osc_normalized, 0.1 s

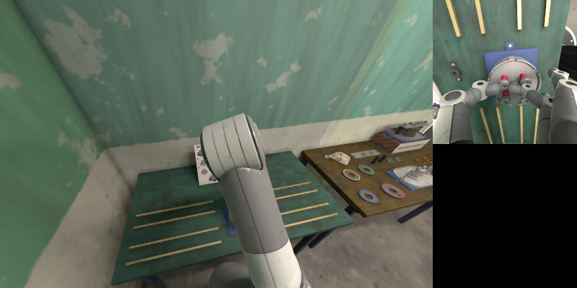R 449 18 96, 0 0 -100, -100 -8 0, 13, tips 0 -20 158, 30 95 176, 0 16 160, -30 94 176. Base. Camera 26 159 864, 78 2 -63, 3 -100 0

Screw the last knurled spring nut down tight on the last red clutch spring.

[-0.001, 0.004, 0.006, 0.000, 0.000, 0.000, 1.00, 0.000, -0.028, 0.017, 0.000, 0.000, 0.000, 0.000, 0.046, 0.032, 0.000, 0.000, 0.000, 0.000, 0.000, 0.000]
